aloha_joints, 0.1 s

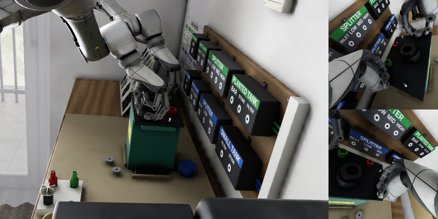R joints 121 48 -116 120 73 -67 119, 639 -94 227, 0 -2 -100, 94 -35 0, 30, tips 15 27 134, 26 74 135, 6 74 135, -11 43 68. L joints 99 58 -91 104 86 -45 33, 703 99 228, -1 1 -100, -76 65 1, 29, tips 15 -28 134, 26 -72 135, 7 -73 135, -11 -45 66. Torso joints 657. Base. Camera 516 -941 623, 18 90 -40, 98 -13 14
[1.725, 1.006, -1.590, 1.823, 1.505, -0.782, 0.568, 0.28, 0.015, -0.028, 0.134, 0.026, -0.072, 0.135, 0.007, -0.073, 0.135, -0.011, -0.045, 0.066, 2.117, 0.835, -2.019, 2.097, 1.273, -1.171, 2.080, 0.29, 0.015, 0.027, 0.134, 0.026, 0.074, 0.135, 0.006, 0.074, 0.135, -0.011, 0.043, 0.068, 0.657, 0.000, 0.000, 0.000]

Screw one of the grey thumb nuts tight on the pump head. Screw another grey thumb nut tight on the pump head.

[1.717, 0.979, -1.596, 1.907, 1.184, -0.983, 1.181, 0.28, 0.015, -0.028, 0.134, 0.025, -0.073, 0.135, 0.007, -0.073, 0.135, -0.011, -0.044, 0.071, 2.074, 0.963, -2.024, 2.136, 1.128, -0.921, 1.733, 0.29, 0.015, 0.027, 0.134, 0.025, 0.074, 0.135, 0.006, 0.074, 0.135, -0.011, 0.044, 0.071, 0.655, 0.000, 0.000, 0.000]
